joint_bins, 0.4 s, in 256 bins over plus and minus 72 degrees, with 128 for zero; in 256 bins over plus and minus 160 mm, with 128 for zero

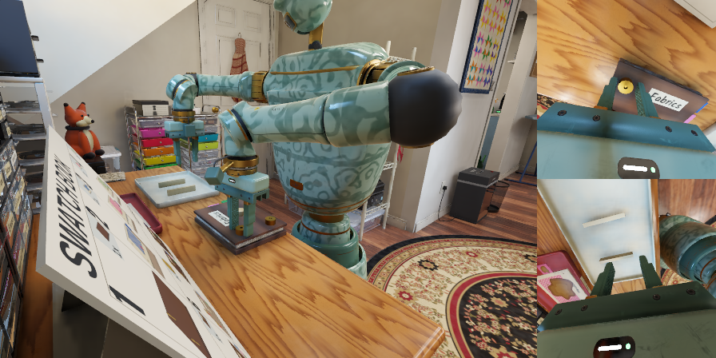R joints 107 64 -98 131 -124 103 -55, 405 -256 109, 0 0 -100, -100 -1 0, 44. L joints 97 38 -98 116 110 -98 121, 446 135 49, 1 0 -100, 21 -98 1, 33. Torso joints 223. Base. Camera 714 567 317, -59 -75 -31, -79 61 2

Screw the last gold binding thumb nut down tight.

128 128 128 128 128 128 128 102 128 128 128 128 128 128 128 0 128 128 128 128
